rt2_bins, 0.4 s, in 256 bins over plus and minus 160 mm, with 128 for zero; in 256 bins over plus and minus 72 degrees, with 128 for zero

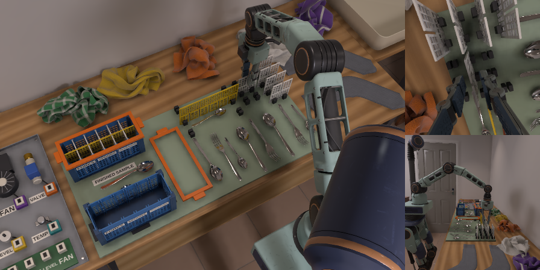R 634 -173 949, 0 0 -100, -100 1 0, 28. Base. Camera -107 456 2134, 44 -27 -86, -49 -87 2

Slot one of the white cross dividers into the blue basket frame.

0 128 128 128 128 128 128 255 128 128 128
